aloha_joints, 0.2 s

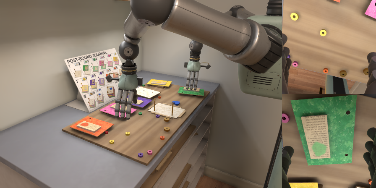R joints 120 59 -130 125 -70 4 46, 421 -311 940, 0 0 -100, -26 97 0, 121, tips 0 -70 145, 23 68 146, 0 68 146, -23 68 146. L joints 121 46 -126 111 -71 15 -106, 499 276 994, 0 0 -100, 23 -97 0, 126, tips 0 76 145, 23 -74 147, 0 -74 147, -23 -74 147. Torso joints 749. Base. Camera 49 948 1373, 47 -80 -37, -86 -51 1
[2.120, 0.810, -2.200, 1.943, -1.241, 0.260, -1.852, 1.00, 0.000, 0.076, 0.145, 0.023, -0.074, 0.147, 0.000, -0.074, 0.147, -0.023, -0.074, 0.147, 2.092, 1.029, -2.277, 2.182, -1.220, 0.072, 0.811, 0.96, 0.000, -0.070, 0.145, 0.023, 0.068, 0.146, 0.000, 0.068, 0.146, -0.023, 0.068, 0.146, 0.749, 0.000, 0.000, 0.000]

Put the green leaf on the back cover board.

[2.121, 0.812, -2.201, 1.941, -1.242, 0.260, -1.856, 1.00, 0.000, 0.076, 0.145, 0.023, -0.074, 0.147, 0.000, -0.074, 0.147, -0.023, -0.074, 0.147, 2.093, 1.029, -2.277, 2.183, -1.221, 0.073, 0.812, 0.96, 0.000, -0.070, 0.145, 0.023, 0.068, 0.146, 0.000, 0.068, 0.146, -0.023, 0.068, 0.146, 0.749, 0.000, 0.000, 0.000]
